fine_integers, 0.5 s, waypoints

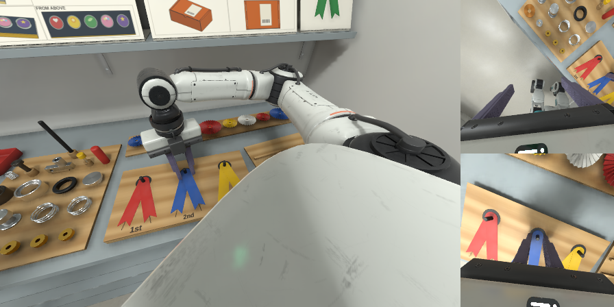R 407 -204 33, 0 0 -100, -40 -92 0, 29. L 382 198 248, 0 0 -100, 30 -95 0, 128. Base. Head -52 46. Camera 120 -63 414, 43 -55 -72, -78 -62 0
40663,-20393,3337,30731,-6422,37,2941,38155,19815,24764,31009,4809,-49,12800,0,0,0,-9023,8009

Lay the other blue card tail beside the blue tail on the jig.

40662,-20393,3337,30727,-6455,47,4441,38180,19806,24734,31009,4808,-49,12800,-12,-5,1,-9005,8001
